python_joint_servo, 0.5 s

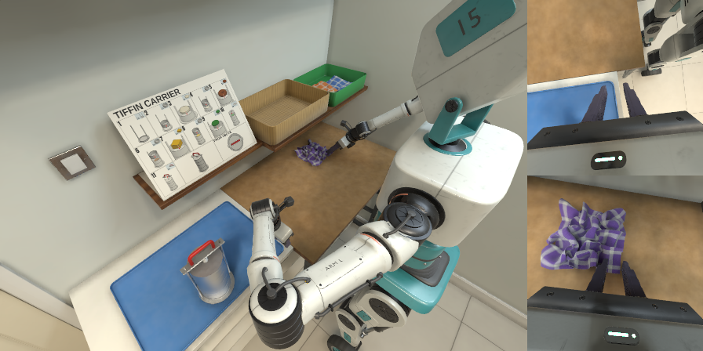R joints 81 60 -120 86 -134 23 62, 586 -403 17, 59 2 -80, 0 -100 -2, 33. L joints 93 79 -111 121 -84 63 -52, 352 279 115, 0 -31 -95, -100 0 0, 39. Torso joints 404. Base. Camera 30 641 900, 54 -49 -69, -70 -71 -5
right.servo_j([1.414, 1.046, -2.103, 1.499, -2.333, 0.409, 1.089])
right.gripper.move(0.033)
left.servo_j([1.622, 1.373, -1.936, 2.106, -1.466, 1.093, -0.914])
left.gripper.move(0.039)
torso.move(0.404)
base.move(0.000, 0.000, 0.000)

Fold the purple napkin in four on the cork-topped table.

right.servo_j([1.418, 1.036, -2.112, 1.491, -2.316, 0.411, 1.076])
right.gripper.move(0.025)
left.servo_j([1.622, 1.371, -1.936, 2.105, -1.465, 1.094, -0.913])
